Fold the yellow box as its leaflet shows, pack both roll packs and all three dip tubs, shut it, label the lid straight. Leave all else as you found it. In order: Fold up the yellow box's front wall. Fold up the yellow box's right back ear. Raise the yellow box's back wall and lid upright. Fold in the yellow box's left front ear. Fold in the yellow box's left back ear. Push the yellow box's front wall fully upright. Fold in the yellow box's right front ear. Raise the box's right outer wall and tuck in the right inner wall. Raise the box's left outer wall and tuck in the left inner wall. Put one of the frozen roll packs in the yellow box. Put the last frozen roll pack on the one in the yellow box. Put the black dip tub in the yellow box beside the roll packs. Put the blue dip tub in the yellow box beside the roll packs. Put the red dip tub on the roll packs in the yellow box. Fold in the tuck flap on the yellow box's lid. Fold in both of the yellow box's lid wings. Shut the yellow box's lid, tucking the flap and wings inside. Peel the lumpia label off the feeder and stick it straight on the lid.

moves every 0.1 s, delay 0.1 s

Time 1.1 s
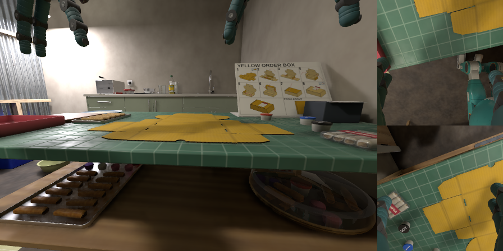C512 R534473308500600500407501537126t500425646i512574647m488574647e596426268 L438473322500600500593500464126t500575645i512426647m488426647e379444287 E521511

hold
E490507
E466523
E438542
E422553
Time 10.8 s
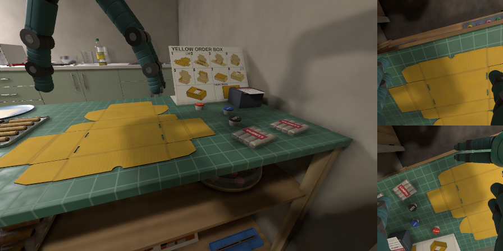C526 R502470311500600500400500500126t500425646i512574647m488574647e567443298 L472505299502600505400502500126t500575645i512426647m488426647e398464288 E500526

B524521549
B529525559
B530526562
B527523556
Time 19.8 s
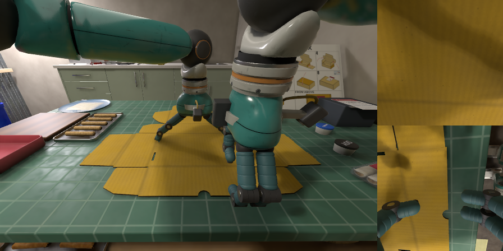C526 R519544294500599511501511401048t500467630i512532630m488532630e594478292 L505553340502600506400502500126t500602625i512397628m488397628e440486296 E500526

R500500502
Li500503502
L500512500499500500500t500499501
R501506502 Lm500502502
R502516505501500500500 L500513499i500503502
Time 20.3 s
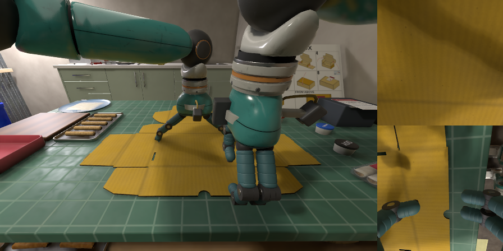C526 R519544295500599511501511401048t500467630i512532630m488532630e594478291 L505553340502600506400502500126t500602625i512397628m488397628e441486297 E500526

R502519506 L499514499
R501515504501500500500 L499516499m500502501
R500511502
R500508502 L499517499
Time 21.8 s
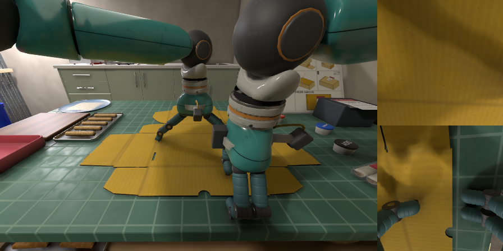C526 R520553296500599512501512401047t500467630i512532630m488532630e594483291 L505553340503600506400503500126t500602625i512398629m488398629e441487297 E500526

L499518499m500500499
Lm500499500
Lm500499499
R501502505 Lt500497503
R501502507 Li500502502
R500502510
R500502511 Lt500496503
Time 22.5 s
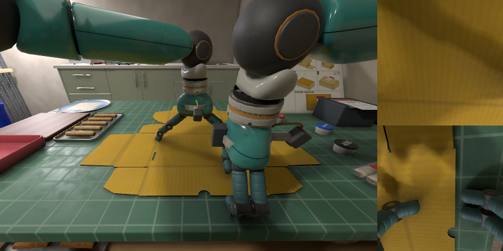C526 R520553298500599512501512401047t500467630i512532630m488532630e594483291 L505553340502600506400502500126t500603625i512397628m488398628e441487297 E500526

R500502510
R501502509m500501501 Lt500495503
R501502509i500500501
R501502510i500498501m500498501
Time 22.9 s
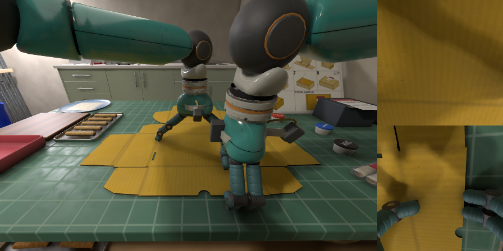C526 R520553300500599512501512401051t500467630i512535631m488535631e593482291 L505553340502600506400502500126t500602625i512396628m488397628e441487297 E500526

R501503511 Lt500496503i500504503m500501501
R501503511i500495500m500495500
R501503511i500493500m500493500
Ri500491499m500491499 Li500504503
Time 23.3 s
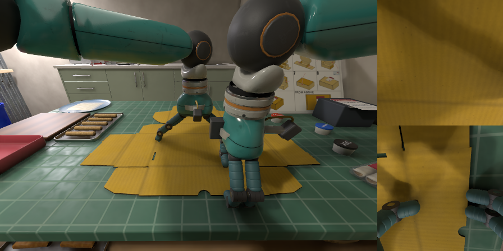C526 R520552301500599511501511401054t500467630i512538632m488538632e593482291 L505553340502600506400502500126t500602625i512397628m488397628e441487297 E500526

R501503510i500490499m500490499
Ri500488499m500488499
Ri500487498m500487498 Li500505503m500502501
R501502510i500486498m500486498 Lm500503502
Rt500499500i500486497m500486497 Li500505503
Ri500485497m500486497
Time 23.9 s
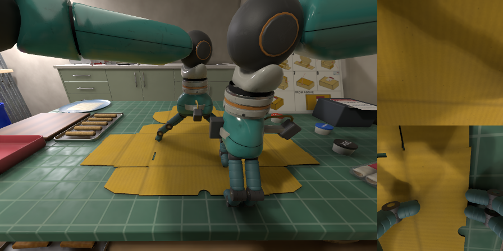C526 R520552301500599511501511401052t500467630i512537632m488537632e593482291 L505553340503600506400503499126t500602625i512399629m488399629e441487297 E500526

Rm500485497 Li500502502
R500501510i500485497 Lm500499500
Ri500485496m500485496
R500500510 Lt500497503i500503502
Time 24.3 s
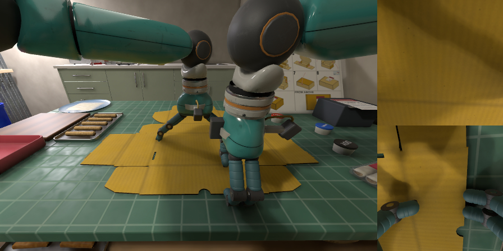C526 R520552301500599511501511401051t500466630i512534631m488534631e593482291 L505553341502600506400502499126t500601626i512398628m488398629e441487297 E500526

Lm500501500
R500499511i500486496m500486496
R500497511i500486495m500486496 Lm500501500
R499494511500501501500i500486495m500486495 Li500502502
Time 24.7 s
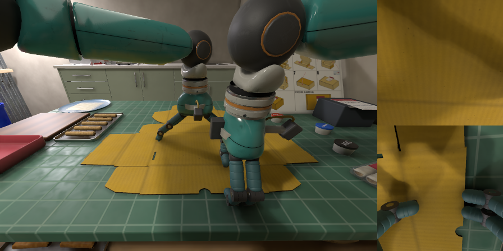C526 R520552301500599511501511401050t500466630i512533632m488533631e593482291 L505553341503600507400503499126t500602625i512399629m488399629e441486297 E500526

R499490512m500486495
R499488513i500486495m500486495
R499488513501500500500m500486495 Li500502502m500499499
R499487513i500487495
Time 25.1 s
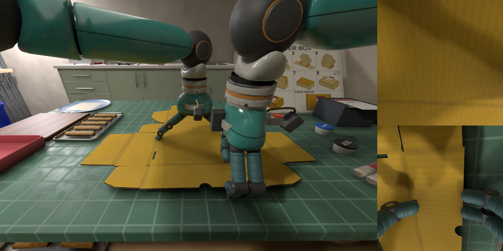C526 R520548302500600510501510400049t500466630i512532631m488532631e594479291 L505553341502600507400503498126t500602625i512397628m488398629e441486297 E500526

R499487515
R499487516i500487495 Li500503503
R499489516
R499491516i500489496 Li500504503
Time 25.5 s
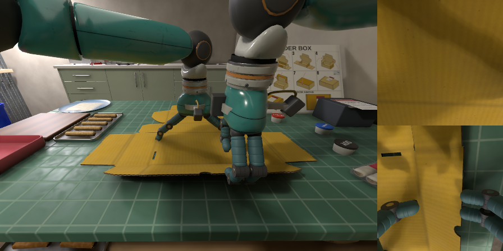C526 R520543304500600509502509400046t500466630i512530629m488530629e594476292 L505553341502600507400502498126t500602625i512397628m488398629e441486297 E500526

R499494515m500490498
R499497514i500493499m500492499
R500500510i500496501m500495501 Li500504503m500499499
Ri500498502m500497502
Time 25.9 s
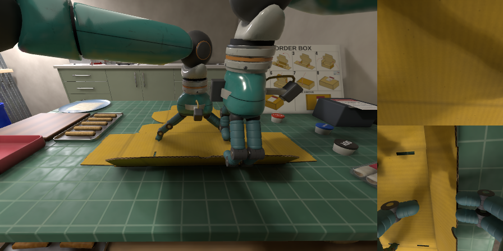C526 R520539307500600510502510401041t500466630i512525627m488525627e594474292 L505553341502600507400503498126t500602625i512397628m488398629e441487297 E500526

Ri500499502m500499502 Lt500496504
R499504506i500501503m500500503
Ri500501503m500501503
Ri500501503m500501503
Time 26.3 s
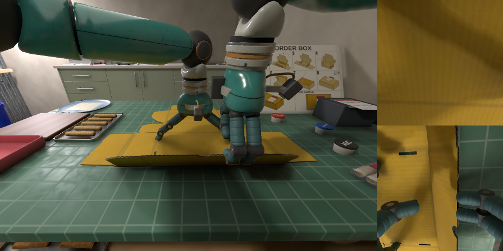C526 R520539307500600510502510400044t500466630i512528629m488528629e594474292 L505553341503600507400503498126t500603625i512398628m488398629e441487297 E500526

Ri500500502
Ri500499501m500498501
Ri500498500m500497500
Ri500497499
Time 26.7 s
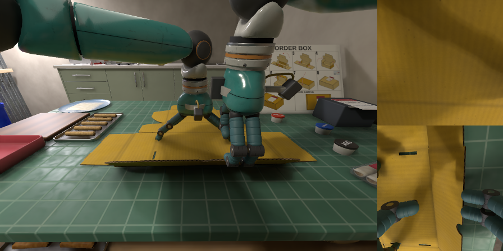C526 R520539308500600510502510400050t500466630i512533632m488533632e594474292 L505553341503600507400503498126t500603625i512398628m488398629e441486297 E500526

Ri500496499m500495499
Lt500495505
R500502504i500495499m500494499 Lm500498499
R500501500502500500500i500494498m500493498
R501501495504500500500 Lt500494505m500499499
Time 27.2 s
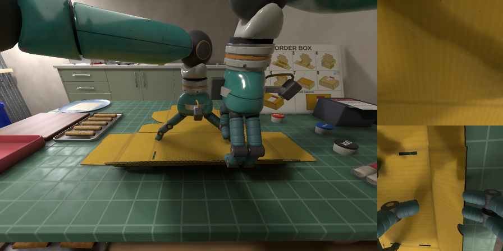C526 R520539307500599510502510401050t500466630i512533632m488534632e594474292 L505553341503600506400503499126t500603625i512398628m488396627e441486297 E500526

R501504488505499500500i500497499m500497499 Lm500501500
R501510484505499500500i500502500m500502500
R501518484505500500500m500504501 Lt500494505m500501501
R500522488505500500500i500503501
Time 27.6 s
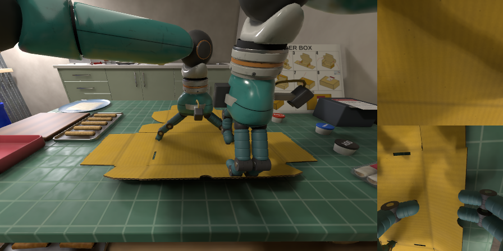C526 R520542302500598518502518402046t500466630i512530630m488529630e595477291 L505553341503600506400503499126t500603625i512398628m488397628e441486296 E500526

R500522497505500500500 Lm500501500
R500519507504500500500t500501501i500500501m500499500 Lt500493505
R500510516t500504500i500497499m500496499 Li500504503
R499499520501499500500t500502500i500499500m500499500
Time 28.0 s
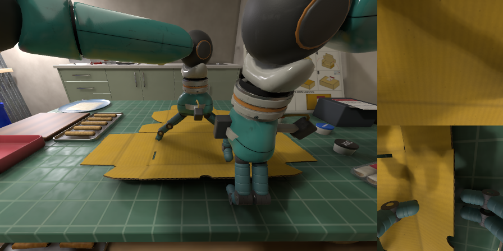C526 R520550302500597524503524403048t500467630i512531631m488531631e594481290 L505553341503600506400503499126t500602625i512398628m488398629e441486296 E500526

R500488517502500500500t500509499i500495500m500495500
R501481513504500501500t500512499i500489500m500489500
R502479513507500501500t500504499i500497499m500496499
R504481517510500500500t500506496i500493496m500493496
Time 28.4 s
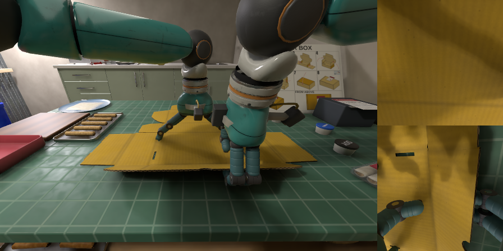C526 R520545308499596529503529404033t500476629i512526631m488526631e595477291 L505553341503600506400503499126t500602625i512398628m488398629e441486296 E500526

R506486522514500500500t500510494i500490494m500490494
R506490525517500500500t500513493i500486493m500486493
R505495527519500500500t500512495i500486494m500485494
R503500527519501500500t500509497i500488496m500487496
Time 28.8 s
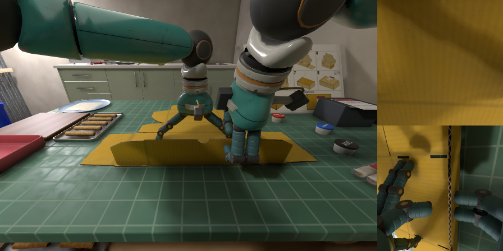C526 R522539317498587549503549413016t500487623i512519627m488519627e597476290 L505553341503600506400503499126t500602625i512398628m488398629e441486297 E500526

R502506524518501501500t500504501i500493500m500492499 Lt500494505
R501509519515500501500t500502502m500495501 Lm500499499
R500508513511500500500t500489507i500507506m500507506
R500506508507500500500i500509507m500511507
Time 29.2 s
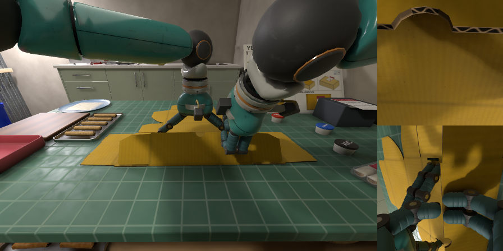C526 R523540327498572569502569428001t500492624i512511625m488510625e596481289 L505553341503600506400503499126t500602625i512398628m488398628e441486296 E500526

Rt500490505i500510507m500512507
Ri500510507m500511507
Ri500510506m500510506
Ri500510505m500510506
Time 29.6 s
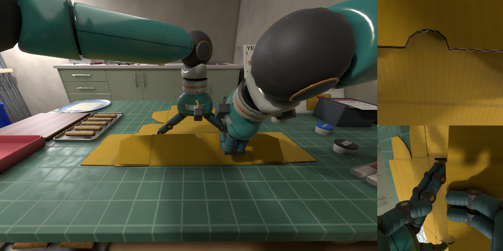C526 R523540328498569573502573431017t500481629i512515629m488516629e596482289 L505553341502600506400503499126t500602625i512398628m488397628e441486297 E500526

Ri500510505
R500505500498500499500i500510505m500510505
R500502494495500499500m500510505
R500499488491500500500i500508504
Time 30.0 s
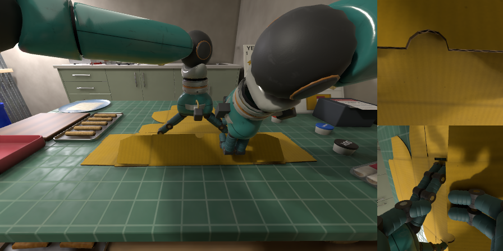C526 R522540327498570571502571430021t500481630i512519631m488519631e596481290 L505553341502600506400503499126t500602625i512397628m488397628e441486297 E500526

R501495482488500500500 Lt500493506
R504493476485500500500t500493500i500509500m500510500
R510492471482500500500t500490501i500512499m500512499
R514492472480504501500t500493500i500507498m500507498 Li500504504
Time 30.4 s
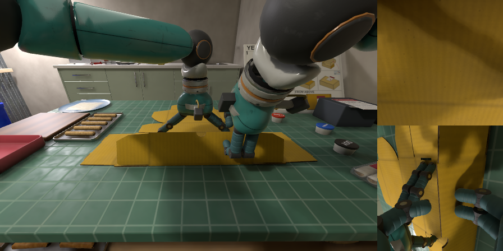C526 R524537317498583556502556417033t500478630i512528634m488529634e600476289 L505553341502600506400503499126t500602625i512397628m488397628e441486296 E500526

R518493479480514506500t500490501i500505497m500503497
R520494489482526510500t500493500i500499497m500499497e519490489
R520495500486536513500t500495500m500498498 Lm500501500
R518496507488541514500i500498499 Li500506504
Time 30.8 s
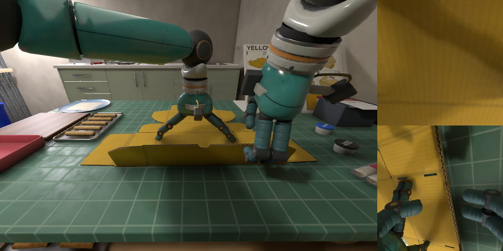C526 R532534309500595532472531409049t500468630i512534631m488533631e607472284 L505553341502600506400502499126t500602625i512397628m488397628e441486296 E500526

R518498510489542514500
R518498511490543514500 L498518496i500506504
R518498510490543514500
R518497510490543514500 Lt500492506m500499499
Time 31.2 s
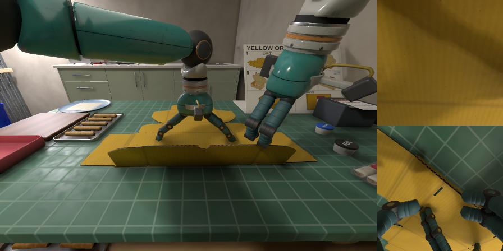C526 R540533313495598518417506444048t500467630i512532631m488532631e614473278 L505553341503600506400503499126t500603625i512398629m488399629e441486296 E500526

R519497510490543514500e517496483 L497519495
R519499511490542514500
R517500514491539513500
R514503522492532510500 Lt500492506
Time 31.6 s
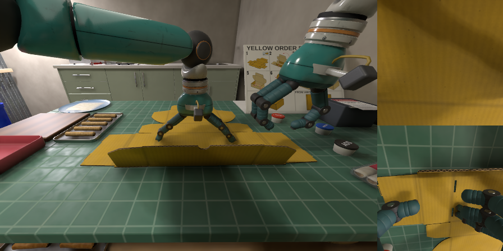C526 R548532317483598509402483507048t500467630i512532631m488532631e621472271 L505553341503600506400503499126t500602625i512398629m488398629e441487296 E500526

R510508537495520506500
R505513550498509503500 L498519496i500504503
R502516558
R500517559
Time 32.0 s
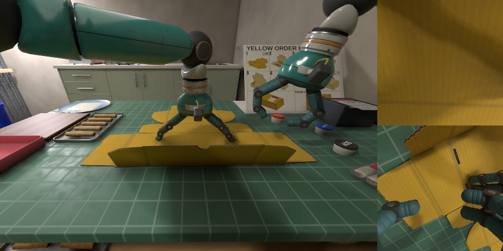C526 R551535334477597508409476534048t500467630i512532631m488532631e614477277 L505553341502600506400503499126t500602625i512398628m488398628e441487296 E500526

R497516560
R495518556e457507529 Li500505504
R494524546
R495526533
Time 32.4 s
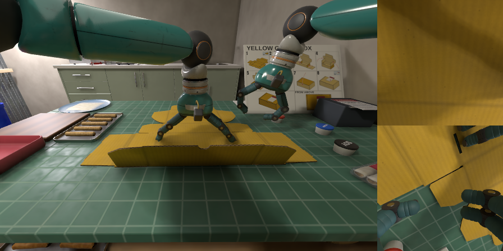C526 R550543358477597508409476534048t500467630i512532631m488532631e596481290 L505553341502600506400502499126t500602625i512397628m488398628e441486296 E500526

R498522516
R500515505 L498520495
R501511501501500500500
R500508501
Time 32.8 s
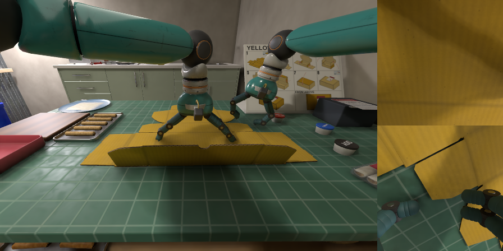C526 R549551364477597508409476534048t500467630i512532631m488532631e591485291 L505553341502600507400502499126t500602625i512397628m488397628e441486296 E500526

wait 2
Li500506505
Lt500493507
R500502501
R500503501
Rt500499500
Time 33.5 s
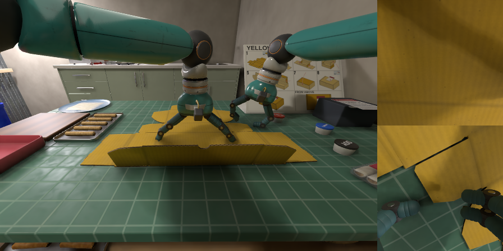C526 R549552364477597509409476534048t500467629i512532631m488532631e591485291 L505553341502600507400502499126t500603626i512397628m488397628e441486297 E500526

Rt500499500 Li500507505
R499503502 Lt500492506
hold
R498503501
R494502501 Lt500491507
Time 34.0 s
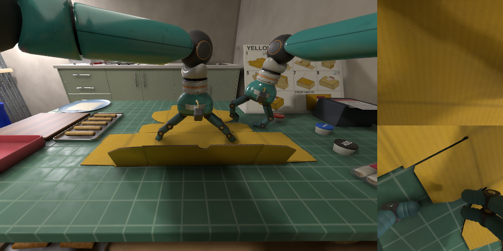C526 R549552364477597509409476534048t500467629i512532631m488532631e590485291 L505553341503600506400503499126t500603625i512398629m488398629e441486297 E500526

R491502501
R491502501
R492502502
R492502502
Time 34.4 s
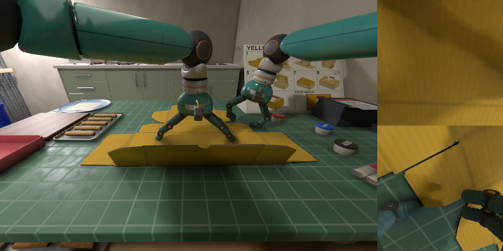C526 R545552364477597509409476534049t500466629i512532631m488532631e589485292 L505553341503600506400503499126t500602625i512398629m488398629e441486297 E500526

R493502501t500500501
R493502501t500501501 Lt500491507
R493502500t500502501
Rt500504501
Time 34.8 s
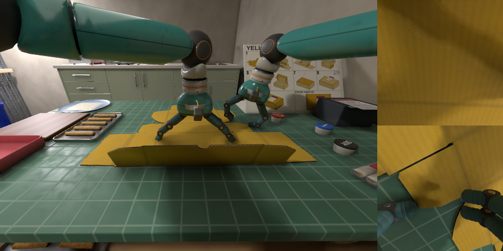C526 R544552364478597509409476533052t500463630i512532631m488532631e588485292 L505553341503600506400503499126t500602625i512398629m488398629e441487297 E500526

R494502500t500505501
Rt500506501
R494502500 Li500506504
R494501500t500507501
R493500500t500508501 Lt500490507
R492497500
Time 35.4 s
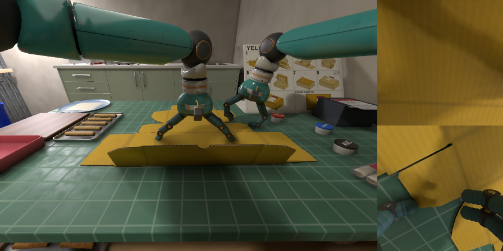C526 R544551364478597509409477533052t500463632i512532631m488532631e588485292 L505553341503600506400503499126t500602625i512398629m488398629e441487297 E500526

R491494500t500509500 Li500505504
R491492500t500510499
R490491501t500511498
R489492501t500512498
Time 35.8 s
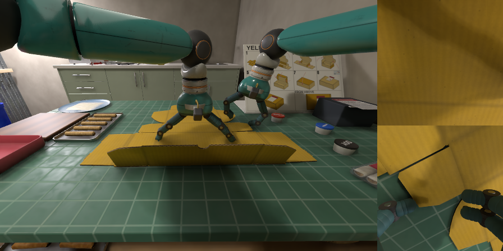C526 R544549364478597509409477533053t500462635i512532631m488532631e588484293 L505553341502600506400502499126t500602625i512397628m488397628e441486296 E500526

R488492500 Lt500491507i500506505
R487493500t500513497
R486494500t500514496
R485494500t500515496 Li500507505
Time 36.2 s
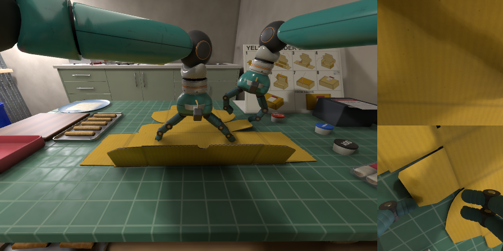C526 R543545364479597509409477533054t500461635i512532631m488532631e588482293 L505553341502600506400502499126t500602625i512397628m488397628e441486297 E500526

R484495500
R483497500t500515496
R482498500
R482500500t500514498
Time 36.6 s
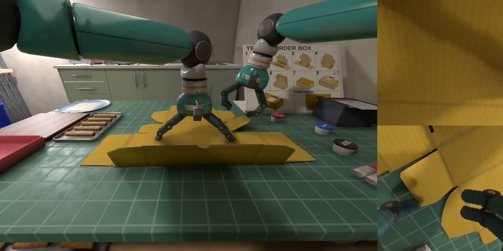C526 R541541364479597509409478534051t500465632i512532631m488532631e587480294 L505553341502600507400503498126t500602625i512398628m488398628e441487297 E500526

R482502501t500513499
R484504502
R487507503t500507501
R492509502t500501503
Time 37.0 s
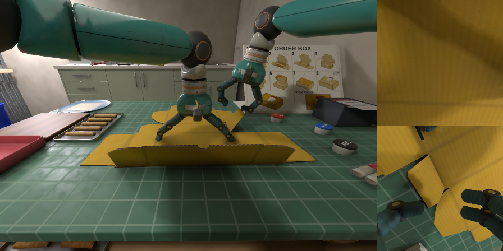C526 R537538364478597509409477534038t500477627i512532631m488532631e586479295 L505553341502600507400503498126t500602625i512398628m488398628e441487297 E500526

Rt500496505 L498520496
Rt500493506
Rt500492506
Rt500491506 Lt500491508
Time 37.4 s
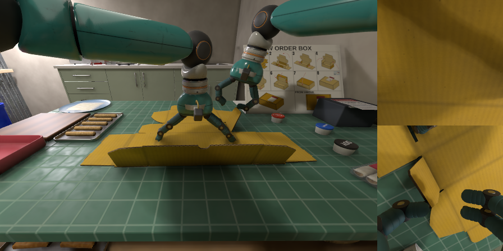C526 R536538364478597509409476534037t500478626i512532631m488532631e586479295 L505553341502600506400503498126t500602625i512398628m488398628e441487297 E500526

Rt500491505
R500509500t500491505
R505507500t500491505 Lt500490508i500506505
R510506500t500492505e508499497
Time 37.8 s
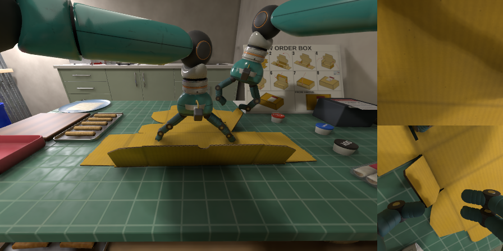C526 R537538364478597509409476533044t500471628i512532631m488532631e586480294 L505553341503600506400503498126t500603625i512398629m488398629e441487297 E500526

R515500503t500497501 Lt500489508
R517503503t500500499
R518514502
R516521502 Lt500490508
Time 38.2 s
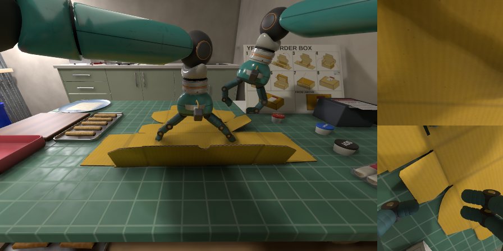C526 R543540364477597509409476533049t500466631i512532631m488532631e590480293 L505553341502600506400502498126t500602625i512397628m488397628e441487296 E500526

R513525502
R505524502
R495520502
R486511502 Li500508506
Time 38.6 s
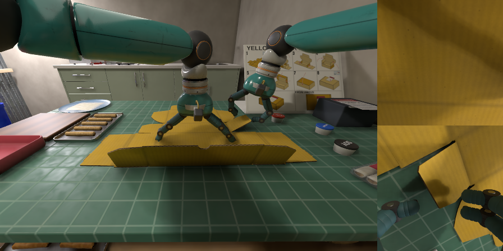C526 R546549364477597509409475534048t500467630i512532631m488532631e589485292 L505553341502600506400502498126t500602625i512397628m488397628e441487296 E500526

R480503501500499500500
R479493500500497500500
R483485500500494499500
R483482499500492500500
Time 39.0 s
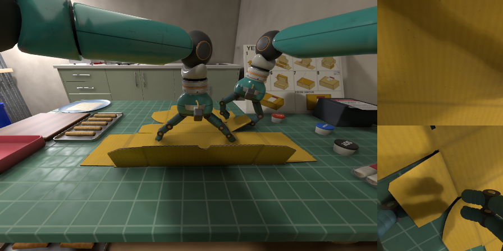C526 R538548364477597508408476530048t500467630i512532631m488532631e585483294 L505553341502600506400503498126t500602625i512397628m488398628e441487296 E500526

R481484498499490500500
R478487498499489500500t500500499
R476493498500489501500
R474499498500490502500t500501499e486497505
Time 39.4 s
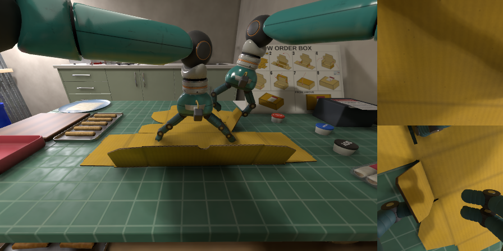C526 R530541363476597504404475516049t500466630i512532631m488532631e580481296 L505553341502600506400503498126t500602625i512397628m488398628e441487296 E500526

R474505498500492503500
R476511499500495504500
R479516501500498504500t500502499
R489511501500498501500
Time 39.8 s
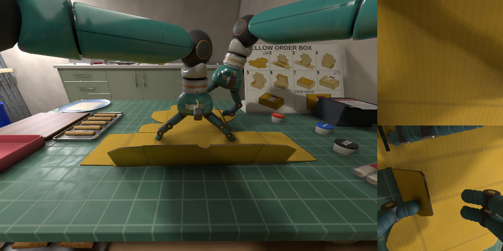C526 R519543361471596502405471506049t500466629i512532631m488532631e574483297 L505553341502600506400503498126t500602625i512397628m488398628e441486297 E500526

R503500500500497497500
R515494501500496494500t500501500 Lt500489509
R521494501500495493500 Li500508506
R520497501499496493500t500500501
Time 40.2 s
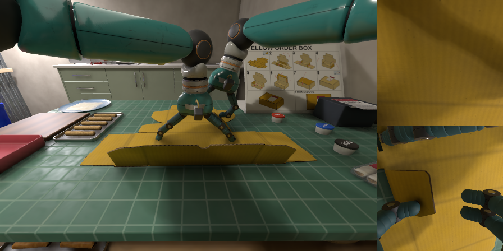C526 R521543361476597501403476501047t500468628i512532631m488532631e574480297 L505553341503600506400503498126t500602625i512398628m488398628e441486297 E500526

R516500501499497494500
R510501501t500499501
R504502501500500499500
R501502501
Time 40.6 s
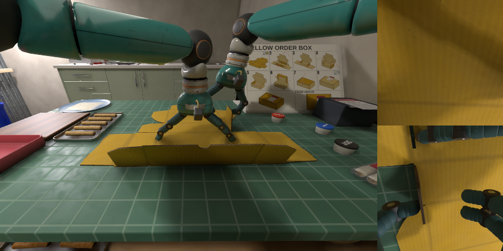C526 R527542361482598500402482497048t500467629i512532631m488532631e575479297 L505553341503600506400503498126t500603625i512398628m488398629e441486297 E500526

Lt500488509
hold
Rt500501500i500498500m500498500
R500502502500500500500t500504500i500495500m500495500 L498516496
R501502502501500500500i500495500 L498512496
R503502501502500500500i500495500m500495500 L498505496
